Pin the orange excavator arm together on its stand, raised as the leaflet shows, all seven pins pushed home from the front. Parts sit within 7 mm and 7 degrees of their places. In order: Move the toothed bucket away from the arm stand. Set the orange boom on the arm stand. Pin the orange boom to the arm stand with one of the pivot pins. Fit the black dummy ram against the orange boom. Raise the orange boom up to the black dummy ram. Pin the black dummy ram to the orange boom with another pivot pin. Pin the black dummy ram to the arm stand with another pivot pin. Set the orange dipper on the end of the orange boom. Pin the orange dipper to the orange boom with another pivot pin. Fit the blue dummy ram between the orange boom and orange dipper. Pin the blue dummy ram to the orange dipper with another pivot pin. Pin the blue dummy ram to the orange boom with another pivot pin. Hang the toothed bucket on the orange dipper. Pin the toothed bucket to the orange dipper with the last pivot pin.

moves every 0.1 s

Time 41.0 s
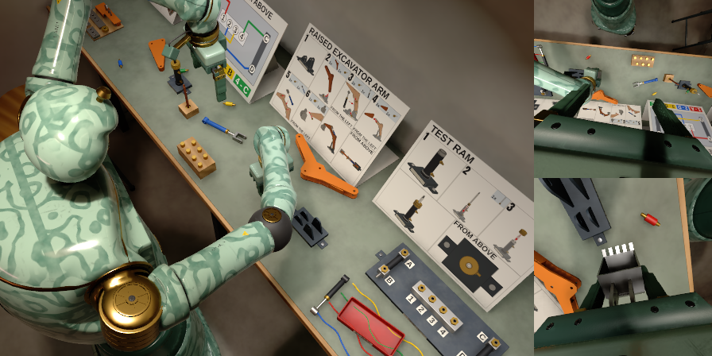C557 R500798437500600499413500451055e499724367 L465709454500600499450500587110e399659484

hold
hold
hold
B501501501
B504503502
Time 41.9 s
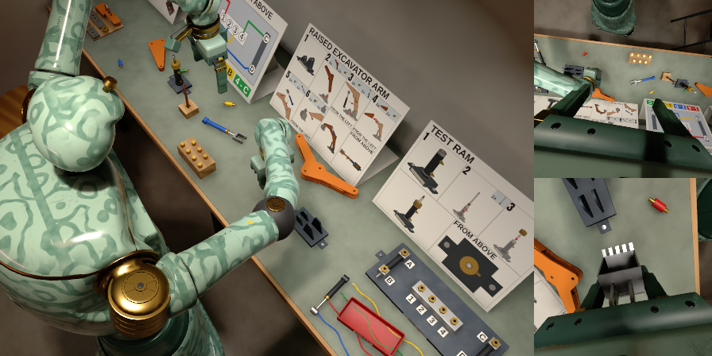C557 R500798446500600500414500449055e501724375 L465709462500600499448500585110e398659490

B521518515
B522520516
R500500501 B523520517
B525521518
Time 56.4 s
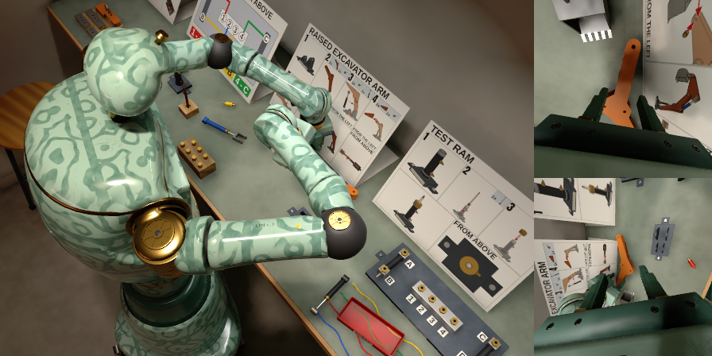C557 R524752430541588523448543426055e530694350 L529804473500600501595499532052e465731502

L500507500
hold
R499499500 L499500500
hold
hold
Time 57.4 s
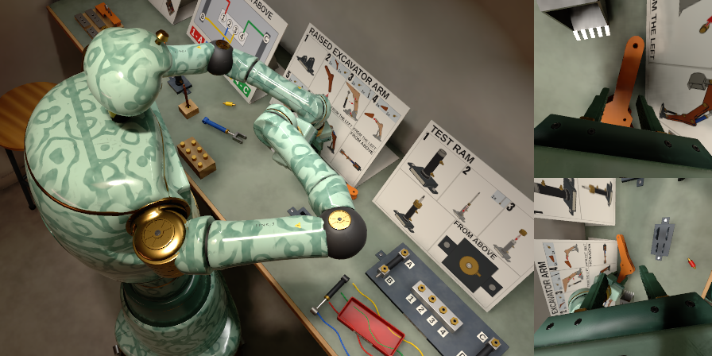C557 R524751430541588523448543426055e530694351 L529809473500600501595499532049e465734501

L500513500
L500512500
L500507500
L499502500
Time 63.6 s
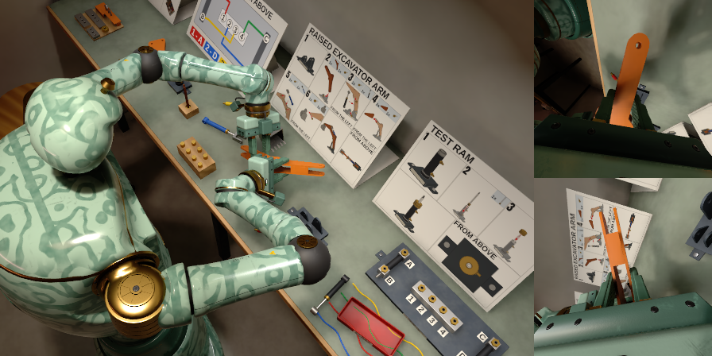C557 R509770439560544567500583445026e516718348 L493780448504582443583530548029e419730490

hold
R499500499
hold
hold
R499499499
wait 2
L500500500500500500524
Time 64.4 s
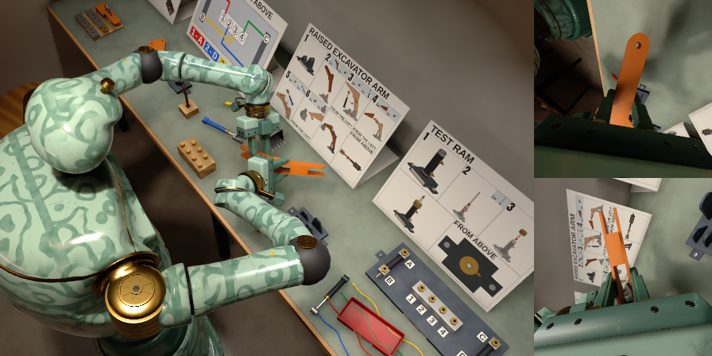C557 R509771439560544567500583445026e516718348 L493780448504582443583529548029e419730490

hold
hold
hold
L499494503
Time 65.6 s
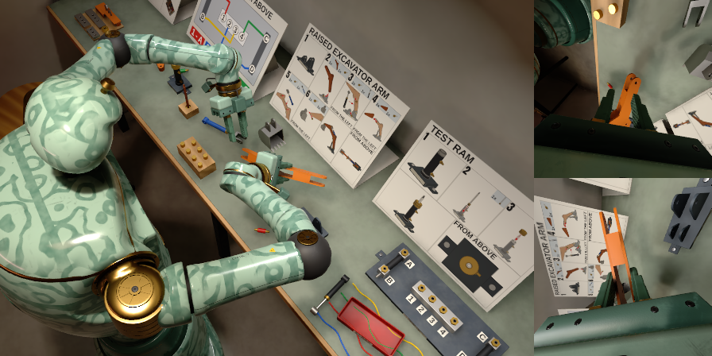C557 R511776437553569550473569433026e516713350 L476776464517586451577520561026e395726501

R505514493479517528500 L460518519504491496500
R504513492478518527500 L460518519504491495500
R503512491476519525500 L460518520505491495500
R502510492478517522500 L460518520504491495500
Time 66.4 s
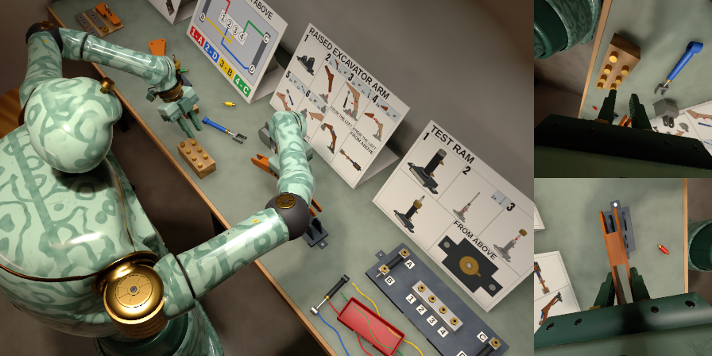C557 R514784432509599488422500437026e507711368 L443791481539587470560501580024e354717499

L492503503
hold
hold
hold
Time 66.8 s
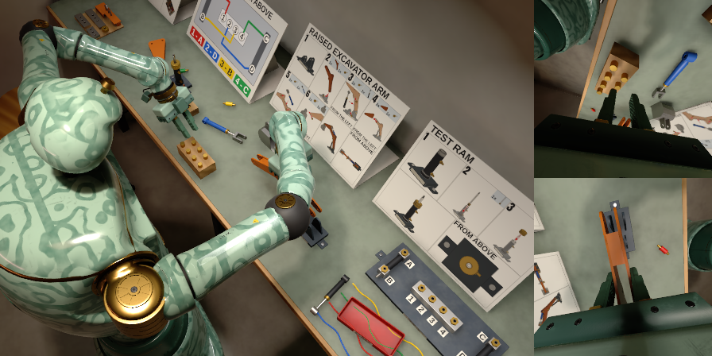C557 R514785432509599488422500437026e507711368 L441791482540587471559500581024e352716499

R500506497 L501505499
R500513495500501500500 L502511498500500500497
R500515495499502499500 L502516497500501500500
R500513495 L502519496
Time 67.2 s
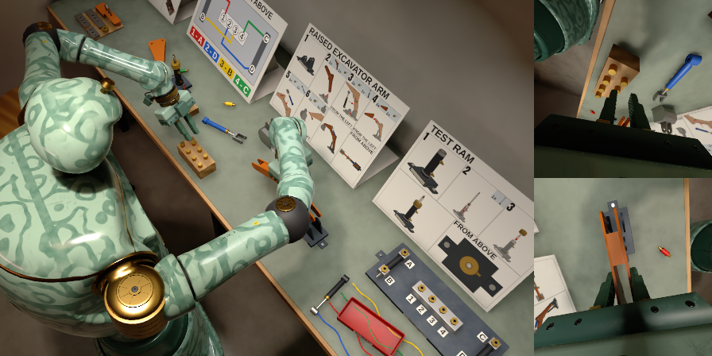C557 R514788431509599488422500438026e507714367 L442795481540587471559500581021e354719499

R499508497500501500500 L501518498500501500500
R500502499 L501514499
L500508500
hold
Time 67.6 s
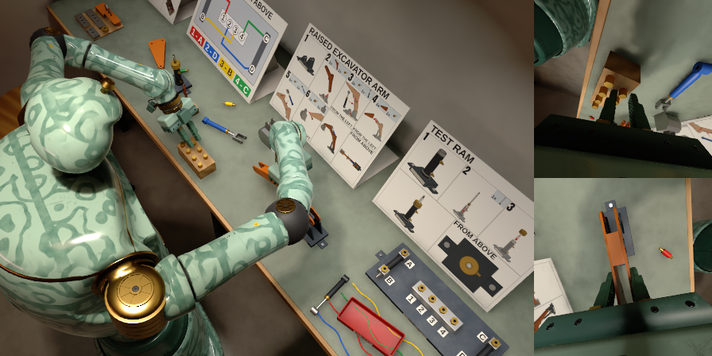C557 R514792430510599487421500439026e507716367 L442802480540587470560500580021e356722499

hold
L499499499500500500479
hold
hold
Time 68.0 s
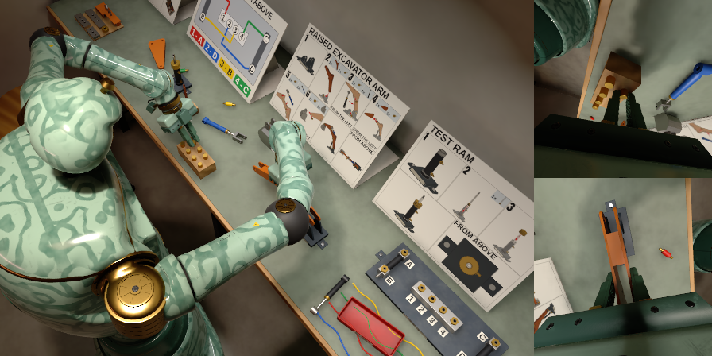C557 R514792430510599487421500439026e507716367 L442802480539587470560500580013e356722499

hold
L500499500
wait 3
L500490500
R500500499 L500479500
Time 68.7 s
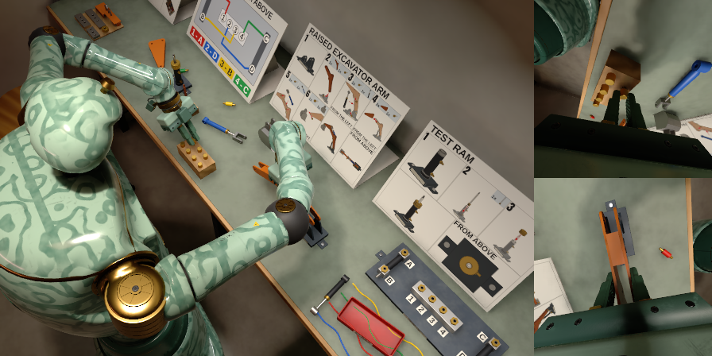C557 R514792430510599487421500439026e507716367 L442801480539587470560501580013e356721499

R499501499 L500467499
R499502500 L503458497502501500500
R500501500 L511458489507506501500
R500500500 L520462480511510502500
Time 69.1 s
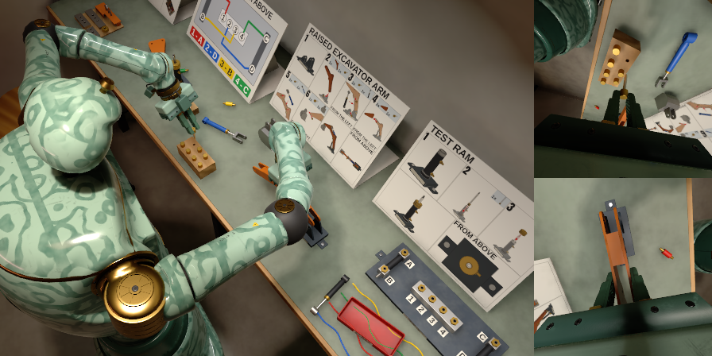C557 R514793430510599487421500439026e507716367 L445783477537589474565495576013e354716500

R500500499 L527466474515513502500e537509509
R499500499 L530471470516516501500
R499501499 L531478466517518500500
R500502500 L531484463517519499500
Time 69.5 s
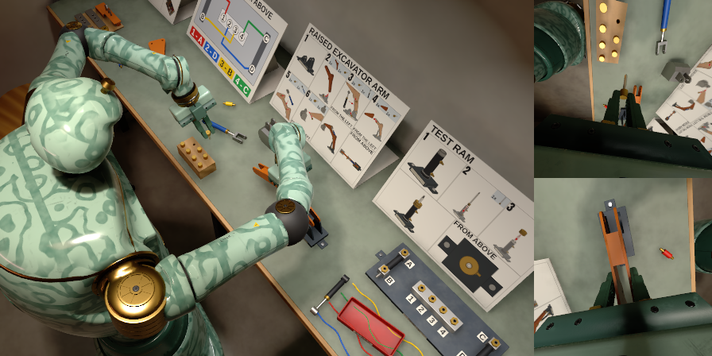C557 R514793430510599487421500439026e507717367 L459771464531594488581480555013e374721503

L531492461517519497500
L530500459517519496500
L529507458516519494500
L529512459515518493500
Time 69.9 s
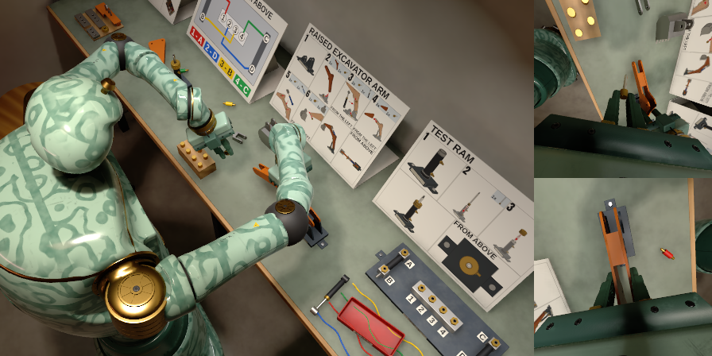C557 R514794430510599487421500439026e507717367 L472773446536593502591464522013e401727499

R499499500 L528517460515517491500
L528521461514517490500
L528523461514516489500
L527524462513514488500
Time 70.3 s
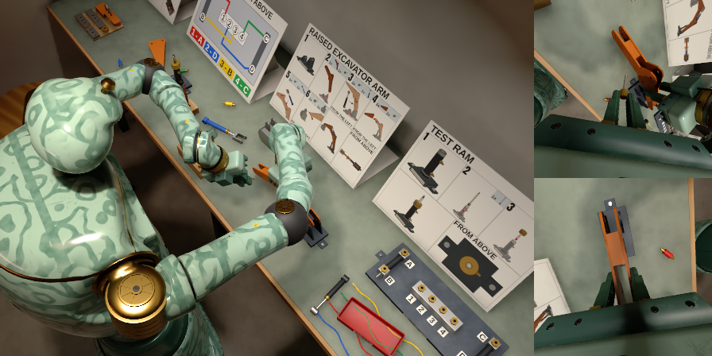C557 R514794430510599487421500439026e507717367 L485782429551585511586450490013e419737487

L527525463513513486500
L528526465514511484500
L529526466514509483500
L531524466515508482500
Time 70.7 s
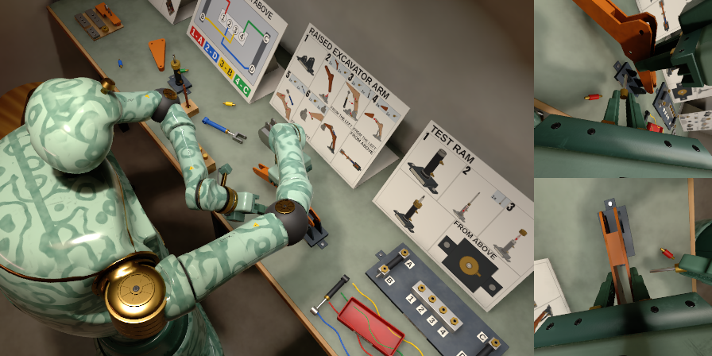C557 R514794430510599487421500439026e507717367 L499793413572567519569436465013e429748471

L533522467516507481500e520514457
L533520469515505480500e519511454
L529514475512502482500
L521509482509501486500
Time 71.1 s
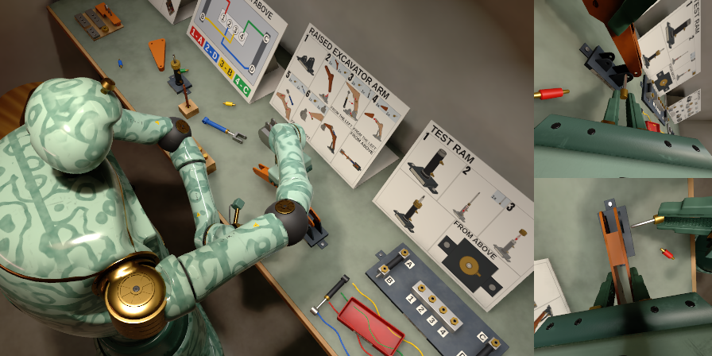C557 R514794430510599487421500439026e507717367 L513800401588540526548429448013e437753451

L511505491505501493500
L502503498502500498500
hold
hold
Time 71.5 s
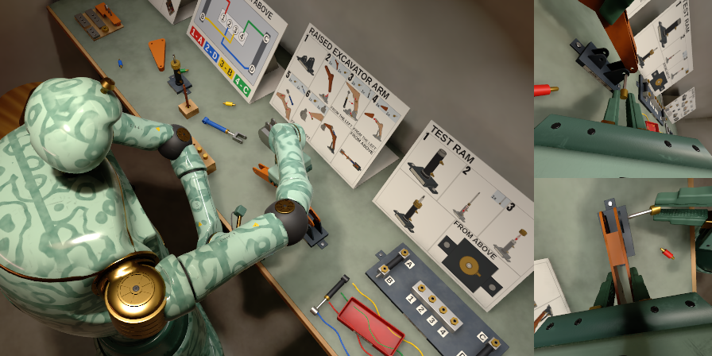C557 R514794430510599487421500439026e507717367 L514801399590535527544429445013e438755446

hold
hold
L500500501
L500500501
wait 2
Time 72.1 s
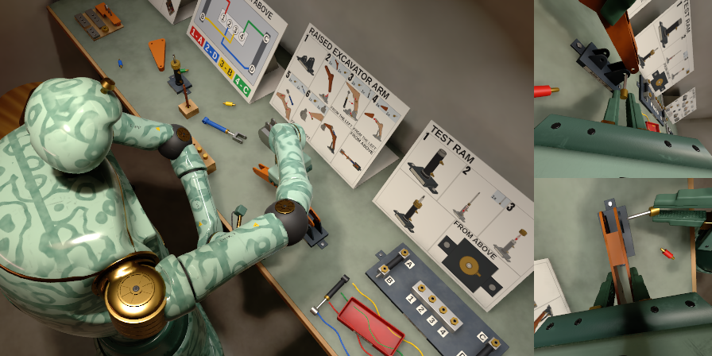C557 R514794430510599487421500439026e507717367 L515801400590535527545429445013e438755446

R499503500 L500504499500501500500
R499508500501500501500 L501507498500503500500
R500510500 L500505497
R500509499
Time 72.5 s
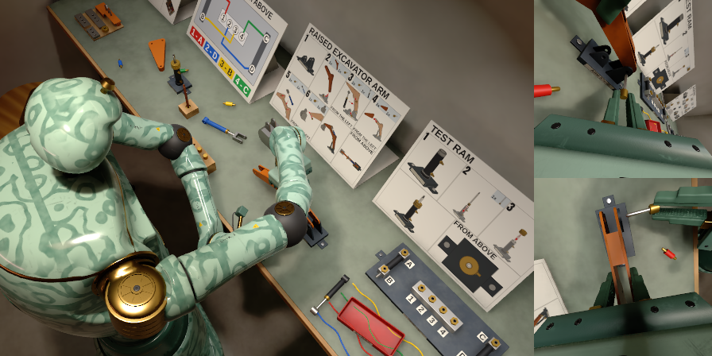C557 R514797430509599488421499439026e506719367 L515803399590535525543429444013e438755446

hold
R499500500
hold
L500500500
R500499500
L501499501
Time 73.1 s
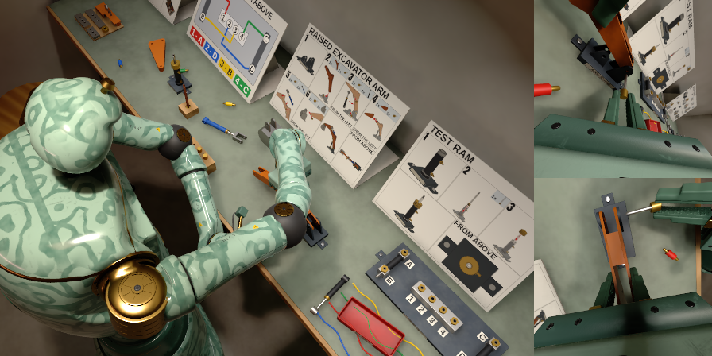C557 R514798430509599488421500439026e506720367 L515803399590536525543429444013e438755446

L503498502500500501500
L505498504
L507499506
L508500506
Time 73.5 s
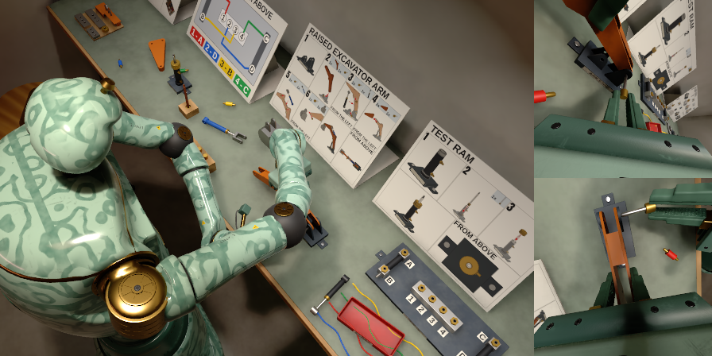C557 R514798430509599488421500439026e506720367 L517803401590536525544429444013e439753446

L507499505
R500499500 L504499503
hold
hold
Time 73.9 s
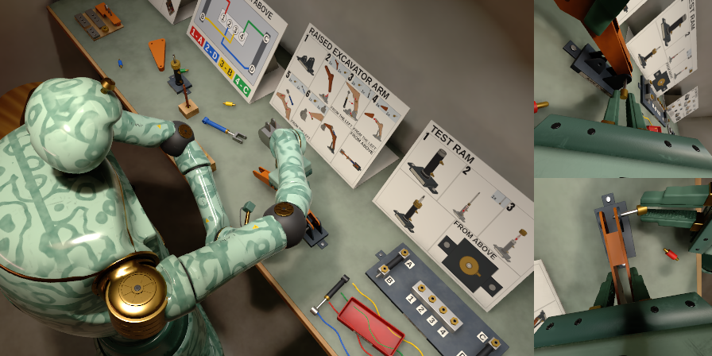C557 R514798430509599488421500439026e506720368 L519803402590536525544430444013e439752447

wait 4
L499499499
hold
hold
hold
L504499503
L509499507e506492501
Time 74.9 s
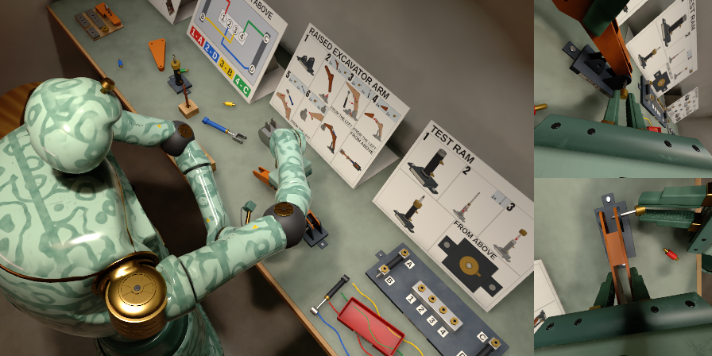C557 R514798430509599488421500439026e506720368 L520803403590537525544430444013e440752447

L511499508e506491502
L510499507
L507499505
L504499503
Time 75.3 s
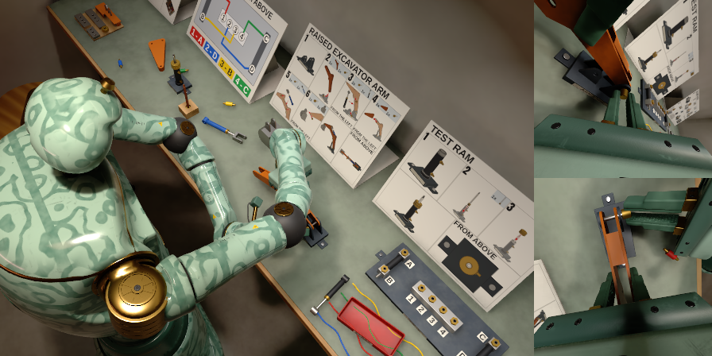C557 R514798430509599488421500439026e506720368 L524803406590537525544430444013e441749447

L502499502
L501499501500500500511
hold
hold
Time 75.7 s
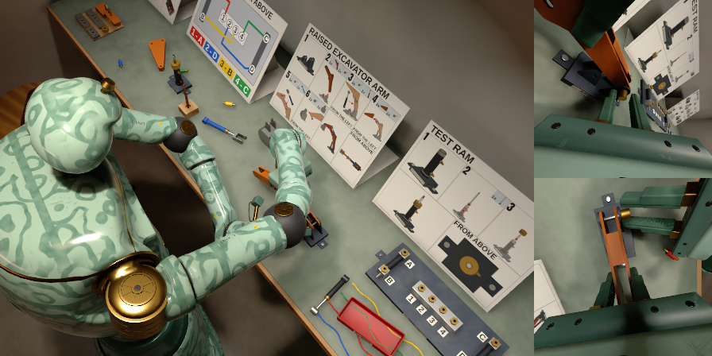C557 R514798430509599488421500439026e506720367 L525803407590537525544430444024e442749448

hold
hold
hold
L498500498
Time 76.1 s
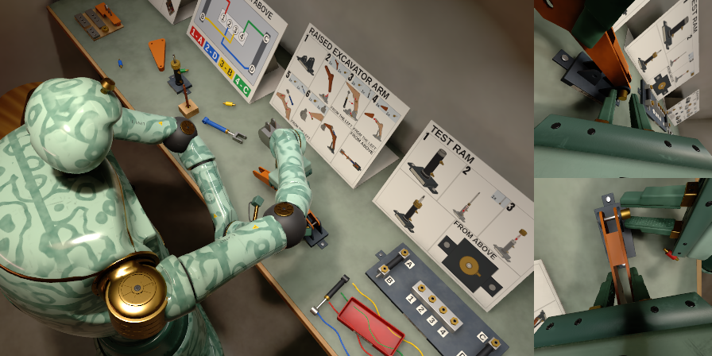C557 R514798430509599488421500439026e506720367 L525803406590537525544430444024e442749448

L490500492
L482499486
L486499490
hold
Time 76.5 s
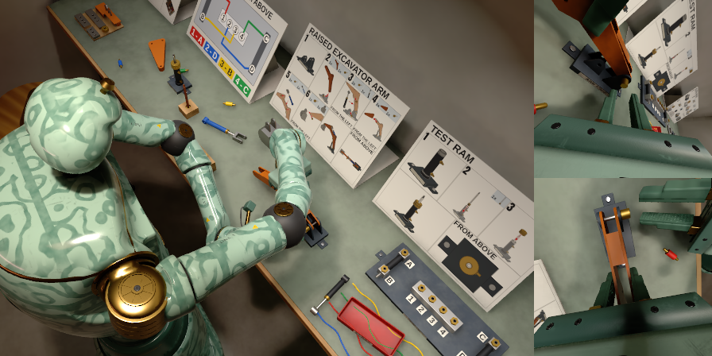C557 R514798430509599488421500439026e506720368 L520802402590537525544430444024e440752447

hold
hold
L499500499
hold
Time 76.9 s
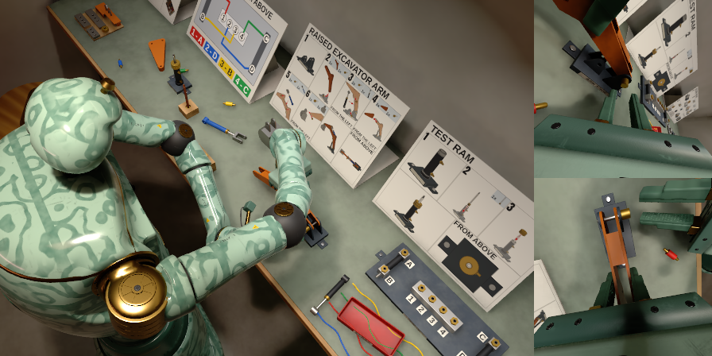C557 R514798430509599488421500439026e506720368 L520803402590537525544430444024e440752447

hold
L499499500499499500500
R499500500499500499500 L495496501494495502500
R499500500499500499524 L492495502489491503500
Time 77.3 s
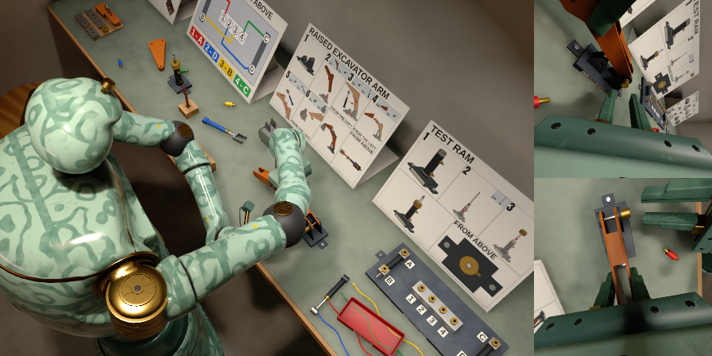C557 R514799430509599487421500439026e505720368 L519802403588539526547428449024e439753447

R500500500499500499500 L494496502491493502500
R500499500
L499499500500499500500
L498499500499498500520
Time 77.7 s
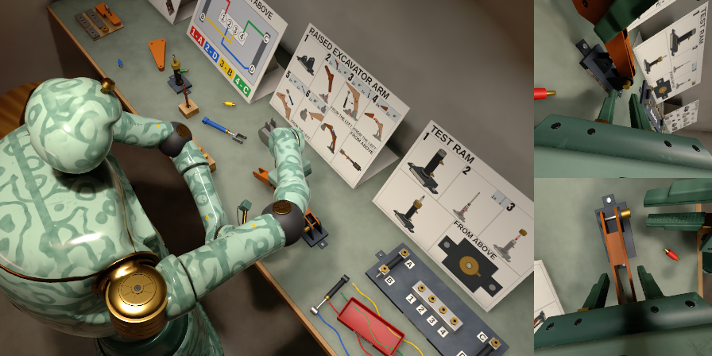C557 R514799430510599486421500439050e505720369 L517801403586543529551425458024e438754448

L493496502488489502500e495506498
R499498500 L488493505478479504500e489513496
R498487502 L486492508474474503500e485519491
R498474502500501501500 L487493509474472502500e484520487
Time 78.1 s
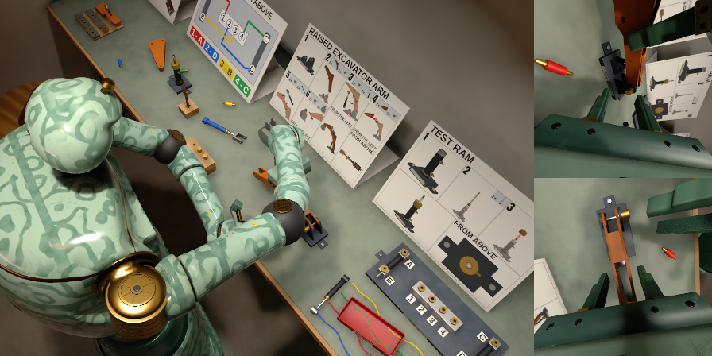C557 R514795431510599487421500439050e505719369 L512798406573557538561421502044e434759446

R503464499499503503500 L488494510475471500500e485518483
R511461493496506505500 L490495510476470499500e487517480
R522471480494511509500 L491497510477470498500e488515478
R530485468492514512500 L492498511478469498500e489513477
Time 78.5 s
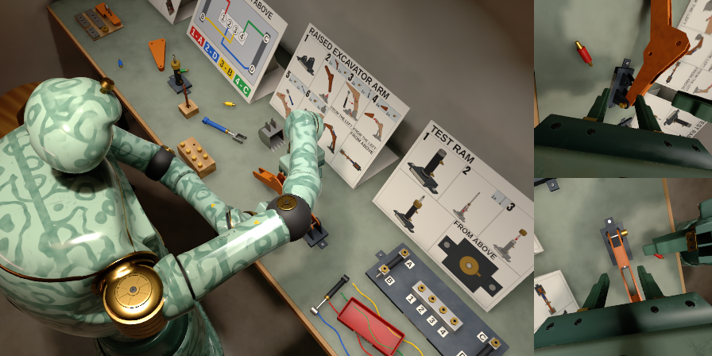C557 R521781425498598480414488450050e508711367 L508797410555572543547431555044e427767438

R529499459493511510500 L494498511479469497500
R524508453496506505500 L494499511479468496500
R519510450502497497500 L493500511480468496500e496503483
R516508451506489491500 L493500512481468496500e501499493
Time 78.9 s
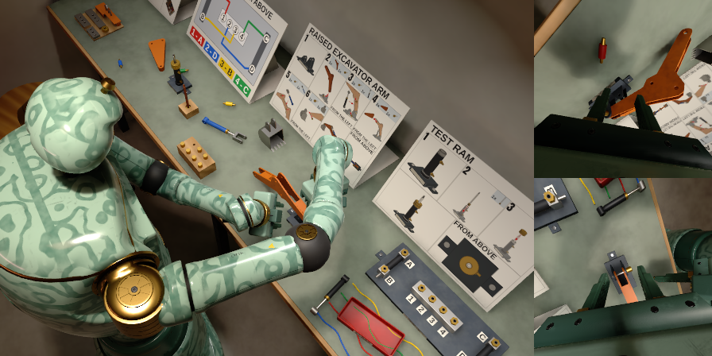C557 R531784404495597478413485452050e516712352 L505797416538583541507453588044e424770428

R514501460508487489500 L494500512482468496500e504497499
R512496472507488490500 L493501512482467497500e504498501
R506496486504493494500 L493501512482466497500e504497503
R501499496 L493501512482466497500e502498503
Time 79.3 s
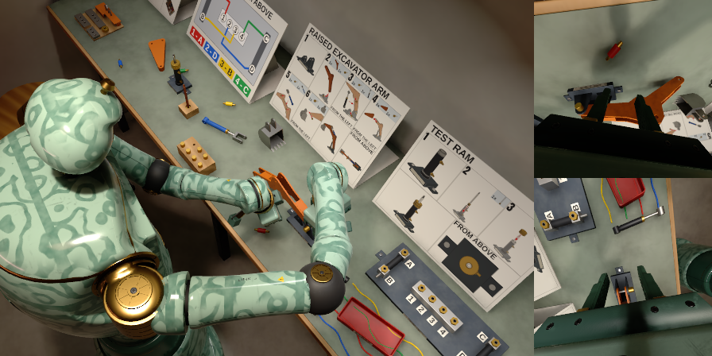C557 R536784394510599487420500440050e521710331 L502797421524592532459479589044e426769429

L491501512483466498500e500499502
L490501511484467499500e499501500
L491501509487472500500e499501501
L493501505490480500500e498501499
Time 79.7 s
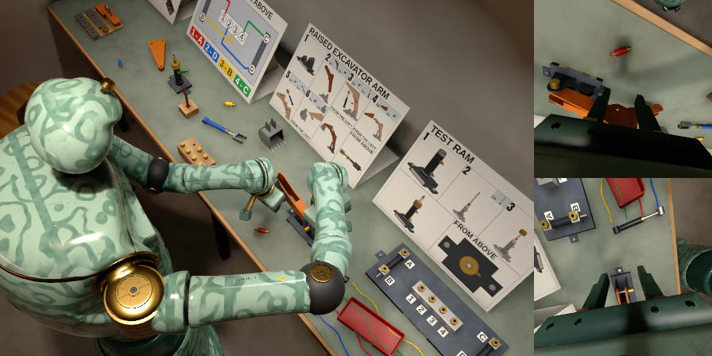C557 R536784394509599487420499440050e521710331 L499798425513597519423498564044e425769429

L495500503495489500500e498501498
hold
hold
L500499499500500500500
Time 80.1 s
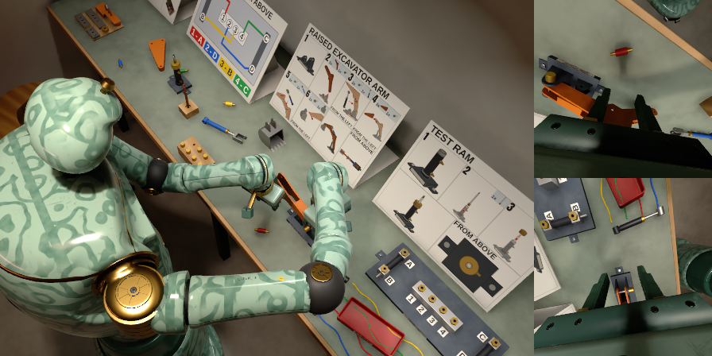C557 R536784394509599487420499440050e521710331 L498798426512598518420499559044e425769429

hold
Le502499508
L500500500e503497517
Le503497515
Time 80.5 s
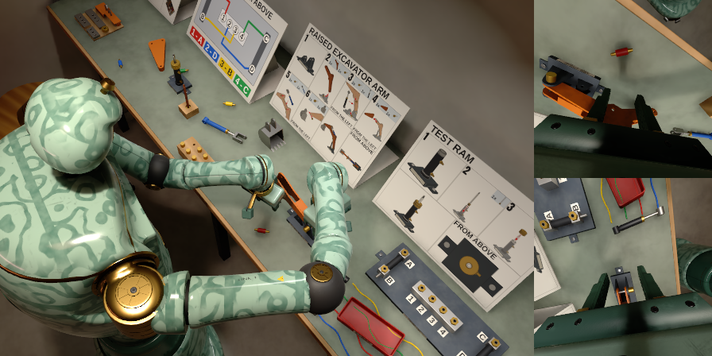C557 R536784394509599487420499440050e521710331 L498798426512598518419499559044e426769432

hold
hold
hold
B500498500
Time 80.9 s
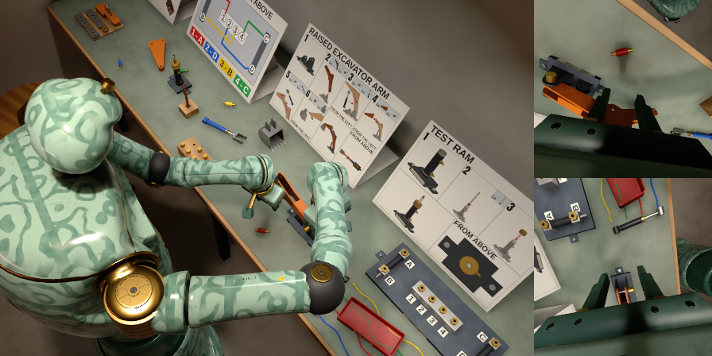C557 R536784394509599487420499440050e521710331 L498798425512598517419499559044e426769434

B501492497
B503482493
B504471490
B506461486
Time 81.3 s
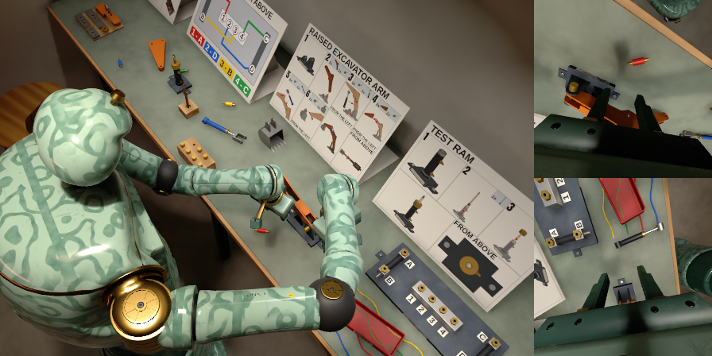C557 R541784386509599486419499442050e525710323 L504798418513598517421500561044e432769427

B507453483
B507448482
B508445481
B508444480
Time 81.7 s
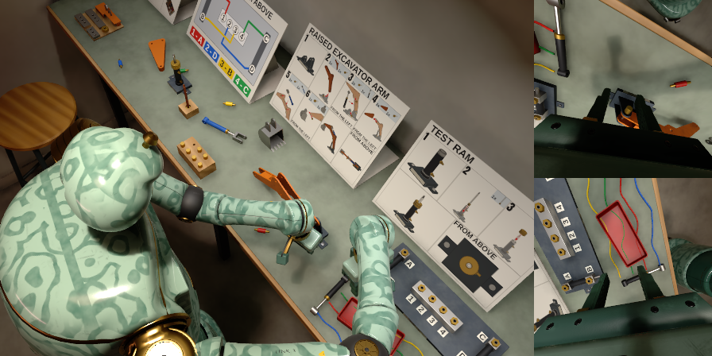C557 R556784360508599486416499446050e536710299 L521798394513598516424500565044e449769408

B508447481
B507452483
B506459485
B505468489
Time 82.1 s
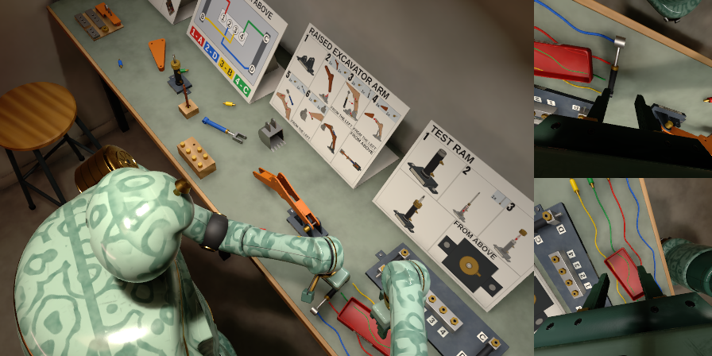C557 R570784333507599486413499451050e546710275 L537798369514598516428499569044e465769389

B503479493
B501491497
hold
hold
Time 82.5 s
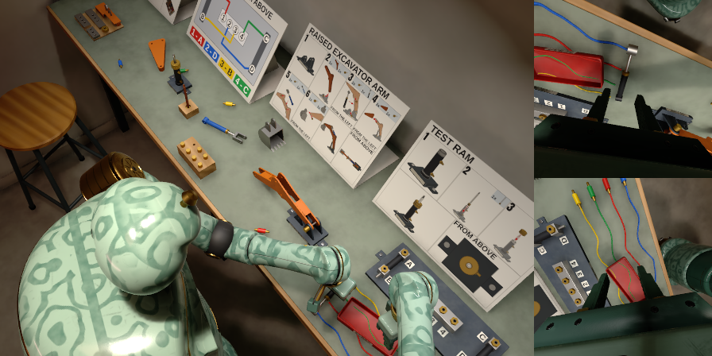C557 R572784329507599486412499452050e548710269 L539798365514598516428499570044e469769384

hold
hold
hold
hold
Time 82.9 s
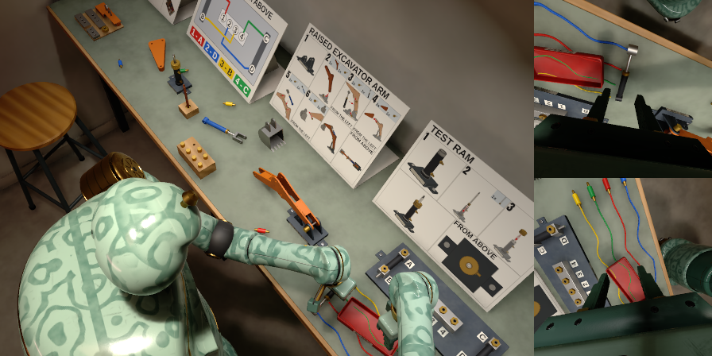C557 R572784329507599486412499452050e548710269 L539798365514598516428499570044e469769384

L500518501500501500492
L500534500
L500526501
L500508501499500500500
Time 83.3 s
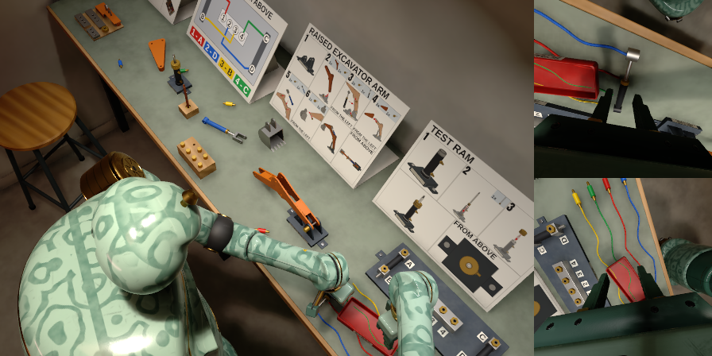C557 R572784330507599486412499452050e548710269 L539808366514598516429499570036e468769388

hold
hold
L499500499
hold
hold
